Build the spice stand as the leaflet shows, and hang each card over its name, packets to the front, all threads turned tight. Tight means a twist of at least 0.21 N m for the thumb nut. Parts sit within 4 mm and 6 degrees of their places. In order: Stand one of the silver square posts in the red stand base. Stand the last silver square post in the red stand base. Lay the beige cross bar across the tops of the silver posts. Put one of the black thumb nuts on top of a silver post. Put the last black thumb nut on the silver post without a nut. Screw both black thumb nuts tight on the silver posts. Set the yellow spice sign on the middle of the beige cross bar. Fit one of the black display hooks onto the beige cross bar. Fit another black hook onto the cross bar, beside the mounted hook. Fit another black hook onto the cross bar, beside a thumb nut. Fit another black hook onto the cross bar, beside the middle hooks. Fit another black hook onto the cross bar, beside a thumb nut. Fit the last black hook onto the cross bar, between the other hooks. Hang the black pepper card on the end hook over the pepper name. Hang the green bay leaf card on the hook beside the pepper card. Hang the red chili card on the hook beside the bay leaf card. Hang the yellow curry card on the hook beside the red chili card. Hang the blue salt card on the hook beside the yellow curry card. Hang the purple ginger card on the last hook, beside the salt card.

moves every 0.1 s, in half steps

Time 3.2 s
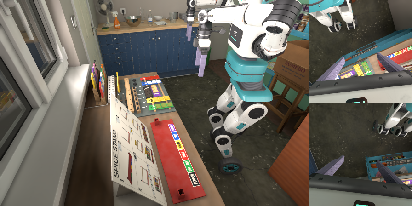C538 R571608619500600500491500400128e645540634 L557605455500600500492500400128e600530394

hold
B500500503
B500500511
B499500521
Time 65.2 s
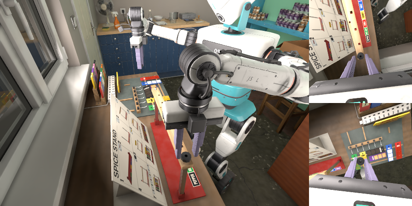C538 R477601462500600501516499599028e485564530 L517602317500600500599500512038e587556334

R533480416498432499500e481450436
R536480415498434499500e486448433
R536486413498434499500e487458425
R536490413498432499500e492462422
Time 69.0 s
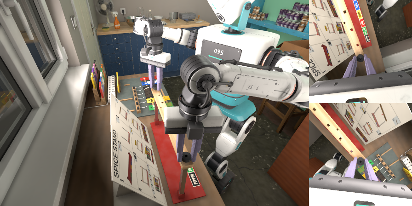C538 R497607415499600500426500567028e480553488 L517607318499600501600501491028e589558332

R500502500500616500500 L500502500500598500500
R500502500500616500500 L500500500500598500500
R500502500500616500500e506482502 L500500500498598499500
R498502499500616500500 L500500500498600499500
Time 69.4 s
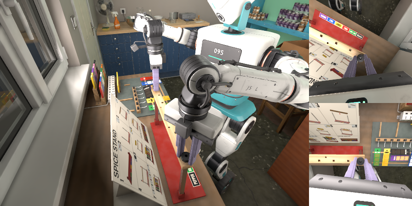C538 R497607415500600500504500600028e481549488 L517607318500600501568501426028e589559332

R500502500500616500500e508478502 L501500498498600499500e497496503
R499502502502616501500 L501502498501598498500
R499502502502616501500e510478503 L500502500498598499500
R498502499501616498500 L500502500498598499500
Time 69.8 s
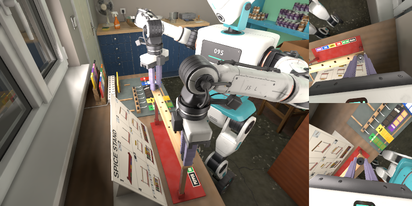C538 R497607416500600500579500561028e483544489 L517607318500600501500501400028e588559332

R500502500501618498500e509478505 L501500498498598499500
R500502500500618500500 L501500498498600499500
R500502500500616500500 L501500498500600500500
R500502500500616500500e512478501 L501500498498598499500e498496499
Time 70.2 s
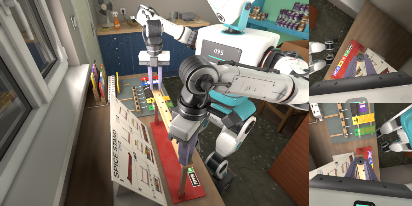C538 R497607415500600500598500478028e485540490 L517607318500600501432501426028e588560332

R499502502500616500500 L498502499498598499500
R499502502500616500500e514474502 L500502500498598499500
R499502502501616498500 L501502498500600500500
R500502500500616500500e517472499 L501502498500600500500
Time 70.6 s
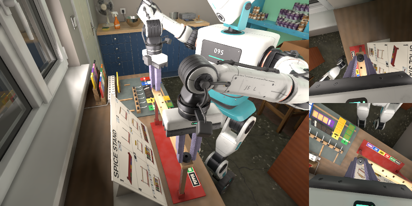C538 R497608415501600499546499411028e488534490 L517607318500600500400500492028e588560332

R500502500502616501500 L501500498500598500500
R500502500502616501500e522470496 L500500500500598500500e502496499
R500502500500616500500 L498500499500598500500
R499502502500616500500e524470497 L500500500498600499500
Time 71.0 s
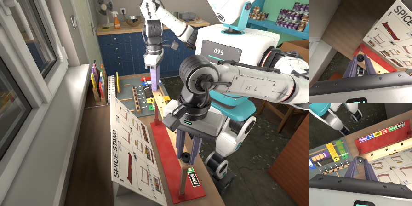C538 R497608416500600499461499408028e492528490 L517607318500600500421500561028e589560332

R500502500500616500500 L500502500498600499500
R500502500500608500500e528470491 L500502500500592500500
R500502500500568500500 L500500500500556500500
R500502500500524500510 L500500500500520500510
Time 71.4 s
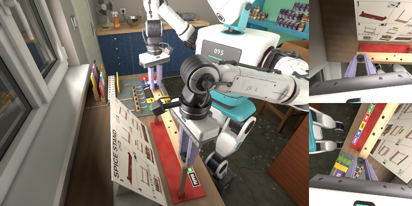C538 R497608416500600499415499447028e497522489 L517607318499600499462500592028e589560332

hold
hold
hold
hold
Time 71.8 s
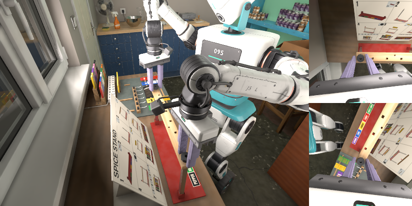C538 R497608416500600499414499448038e497522489 L517607318499600500463500593038e589560332

hold
R500500500500492500500 L500500500500492500500
R500498500500454500500 L500500500500454500500
R500494500500412500500e479522506 L500498500500412500500e497494503
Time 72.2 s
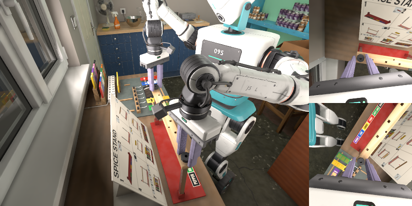C538 R497608416500600499429499430038e496523489 L518607318500600499442500582038e589560332

R498496499500392500500 L498498499500392500500
R500498500500388500500e476530503 L500500500500388500500
R500500500500388500500 L500502500500388500500
R501500498500388500500e480526498 L500500500500388500500e498496501
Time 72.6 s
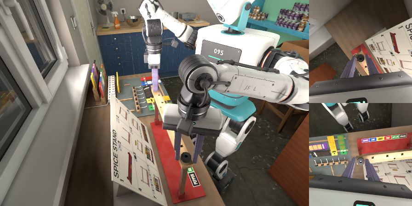C538 R497607416500600499495499400038e491530490 L517607318500600499402501522038e588560332

R500502500500388500500 L500500500500386500500
R500500500500388500500e484526497 L500500500500386500500
R500500500502388501500 L500500500502388501500
R500500500502388501500e487522494 L500498500500388500500e503494503
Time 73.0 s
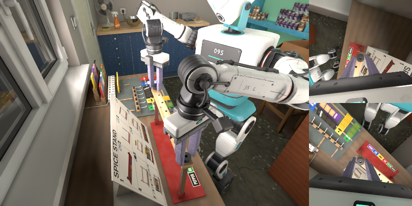C538 R497607415500600500578500438038e487536490 L517607318501600500426501433038e588560332

R500500500500388500500 L501500498500388500500
R500500500500388500500e488522499 L500500500500388500500
R500502500500388500500 L500500500500388500500
R500500500500388500500e491520495 L500500500500388500500
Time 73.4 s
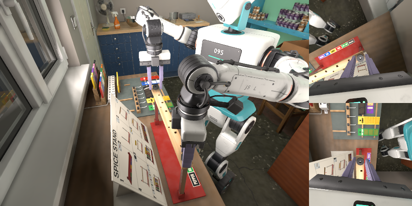C538 R497607415500600500599500517038e484541489 L517607318501600500501500400038e588559332

R500500500500388500500 L500500500500388500500
R500500500500388500500e493518496 L500500500500388500500e504494499
R500502500500388500500 L500500500500388500500
R500500500500388500500e493518496 L500500500500388500500
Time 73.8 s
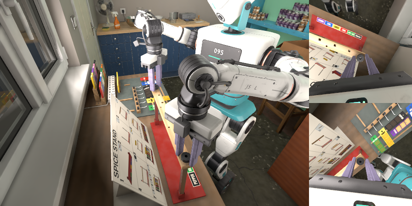C538 R497607416500600500553499585038e482545489 L517607318500600500575500434038e588558332

R500500500500388500500 L500502500501388502500
R500500500500386500500e495516496 L500500500499388502500
R500500500500386500500 L500500500500388500500e502494501
R500500500500388500500 L499500502500388500500
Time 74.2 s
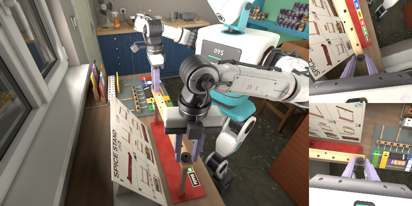C538 R497607415500600500470499596038e481549488 L517607318500600500599500512038e589558332

R500500500500388500500 L500500500502386501500
R500502500500388500500e496514501 L501500498502386501500
R500500500500388500500 L500500500500388500500
R500498500500396500500 L499500502500396500500e502494501
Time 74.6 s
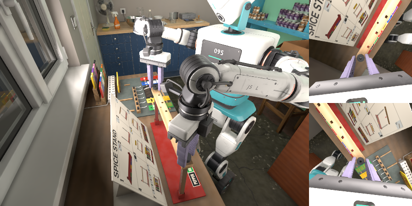C538 R497607416499600500409499542038e480553487 L517607318500600500557500582038e589558332

R500500500500434500500 L499500502500436500500
R500502500500476500462 L501500498500476500462
hold
hold
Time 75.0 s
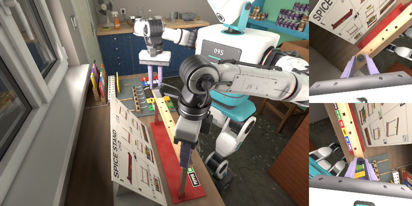C538 R497607416499600500403499523028e479554487 L517607318500600500540500592029e589558332

hold
hold
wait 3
R500500500500548500500 L502500501500548500500
R500500500500594500500e505482504 L502500501500594500500
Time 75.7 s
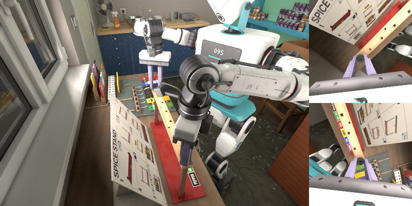C538 R497607416499600500407499537027e480554487 L517607318499600500552500585028e589558332

R500500500500612500500 L502500501500610500500
R500500500500612500500 L500500500500612500500e502500501
R500500500500612500500 L500500500498614499500
R500500500500612500500e505482504 L500500500498612499500
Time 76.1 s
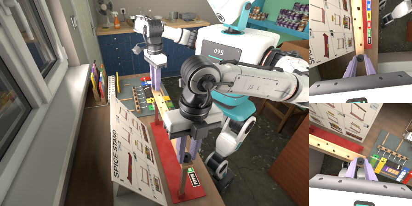C538 R497607415500600500456500590027e481550488 L517607318499600500596501529028e590558332

R499500502500612500500 L502500501501612498500
R499500502500612500500e508480502 L502500501501612498500
R500500500502612501500 L500500500498612499500
R500500500502614501500 L500500500498612499500e499496502
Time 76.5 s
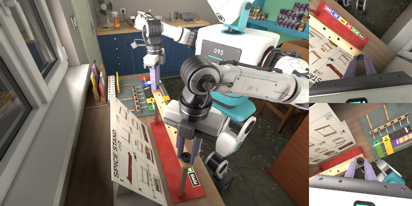C538 R497607416500600500537500593027e482546489 L518607318499600501585501447028e589559332

R500500500502614501500e510478503 L501500498501614498500
R499500502500612500500 L501500498501614498500
R499500502500612500500e510478503 L501500498498612499500
R499500502502612501500 L501500498498612501500
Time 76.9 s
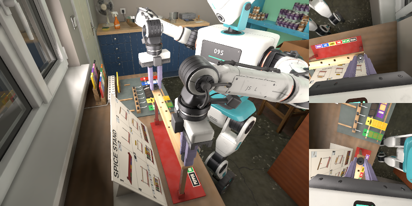C538 R497607415501600500594500533027e484542490 L517607318500600501517501401028e588559332

R499500502502612501500e512476501 L501500498498612499500
R499500502502612501500 L501500498498612499500
R499500502500612500500e514474502 L501500498498612499500e502496499
R499500502500612500500 L501500498500612500500
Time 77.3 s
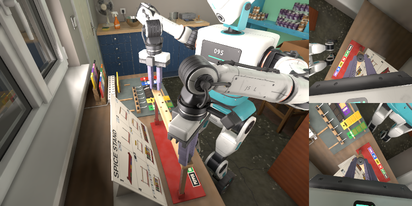C538 R497607415501600499582499442027e486537490 L517607318501600500430501429028e588559332

R501500502502612501500 L501500498500612500500
R501500502502612501500e518472497 L501500498498614499500
R499500502502612501500 L501500498498614499500
R499500502502612501500e521470498 L500500500500612500500
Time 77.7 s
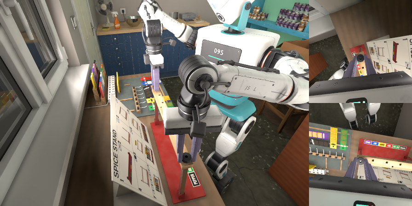C538 R497607415500600499511499401027e490531490 L517607318500600500400501506028e588560332

R502500501500612500500 L500500500500612500500e502496499
R502500501500612500500 L500500500500612500500
R502500501501612498500e525470493 L500500500500612500500
R500500500501606498500 L500500500498606499500
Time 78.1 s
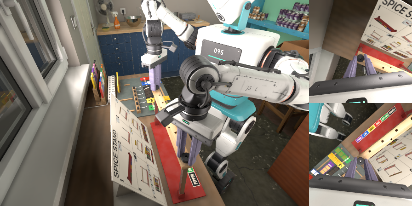C538 R497608416500600499433499426027e495525490 L517607317500600500438500578028e589560332

R500500500500566500500 L500500500498566499500
R500500500500524500510 L500500500501524498510
hold
hold
